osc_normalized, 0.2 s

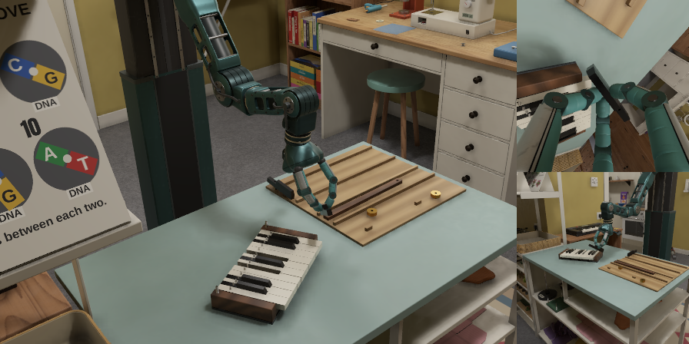R 606 -3 114, 55 -3 -83, 83 3 55, 8, tips 0 -10 151, 16 9 153, -7 4 152. Base. Camera 1498 -778 836, -73 50 -47, 59 80 -6

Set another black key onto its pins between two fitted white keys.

[0.004, -0.110, -0.008, 0.202, 0.073, -0.438, 1.00, 0.000, 0.000, 0.000, 0.000, 0.000, 0.000, 0.000, 0.000, 0.000, 0.000, 0.000, 0.000]
